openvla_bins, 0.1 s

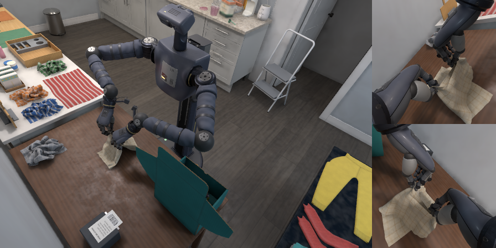R -411 43 1222, 2 73 68, -33 65 -68, 0, tips 12 49 121, 23 53 126, 4 61 123, -12 51 121, -28 52 109. L -343 99 1176, -15 59 79, 95 -13 27, 0, tips 13 -44 122, 22 -52 126, 4 -60 122, -13 -51 122, -28 -53 110. Base. Camera 1057, 11 -70 -71

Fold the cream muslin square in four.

128 129 129 128 128 128 0 128 128 128 128 128 128 128 128 128 128 128 128 128 128 128 128 129 129 128 128 128 0 128 128 128 128 128 128 128 128 128 128 128 128 128 128 128 128 128 128
